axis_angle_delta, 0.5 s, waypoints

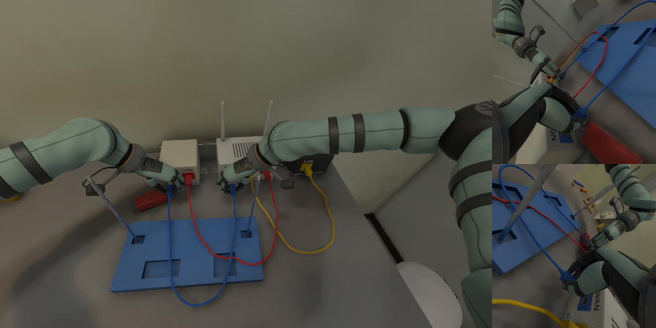R 519 -118 812, 16 1 -99, 12 99 2, 12, tips 13 28 104, 18 52 105, 3 52 105. L 551 41 811, 9 -3 -100, 17 99 -2, 12, tips 13 -27 104, 17 -52 105, 4 -51 105. Base. Camera 217 -27 1250, 63 -25 -73, -29 -96 8

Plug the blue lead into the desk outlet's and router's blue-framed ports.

right position: 0.2 0.0 0.0; rotation: 0.15 0.45 0.88 0.6; gripper: 0.0; thumb: 0.1 1.5 -0.6; index: -0.2 -1.1 -0.4; middle: 0.1 -0.7 -0.3
left position: 0.2 0.1 0.0; rotation: 0.22 -0.54 0.81 0.8; gripper: 0.0; thumb: 0.2 -1.5 -0.5; index: 0.0 0.9 -0.3; middle: 0.0 0.6 -0.2
base: 0.0 -0.1 -0.1
